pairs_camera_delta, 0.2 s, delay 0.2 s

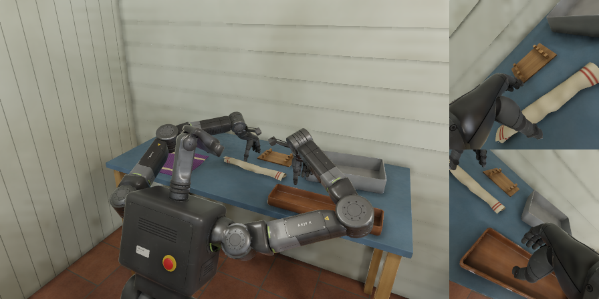R 287 108 1205, 0 91 42, 47 -37 80, 53, tips 15 13 124, 21 81 125, 4 81 125, -12 82 122, -28 83 109. L 131 25 1502, 1 91 42, -62 33 -71, 96, tips 19 10 124, 21 -106 124, 4 -108 125, -13 -108 121, -29 -105 102. Base. Camera 1570, 0 -91 -42

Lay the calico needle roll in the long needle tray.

R: position x=+0 y=+0 z=+0 grip=+1 thumb thumb_x=+0 thumb_y=+0 thumb_z=+0 index index_x=+0 index_y=+0 index_z=+0 middle middle_x=+0 middle_y=+0 middle_z=+0 ring ring_x=+0 ring_y=+0 ring_z=+0 little little_x=+0 little_y=+0 little_z=+0 | L: position x=-1 y=+9 z=+4 rotation rx=+0.0 ry=-0.5 rz=-0.2 grip=-24 thumb thumb_x=-4 thumb_y=-16 thumb_z=+0 index index_x=+0 index_y=+16 index_z=+2 middle middle_x=+0 middle_y=+15 middle_z=+0 ring ring_x=+0 ring_y=+15 ring_z=+1 little little_x=+1 little_y=+9 little_z=+5 | base forward=+0 left=+0 turn_left=+0.0
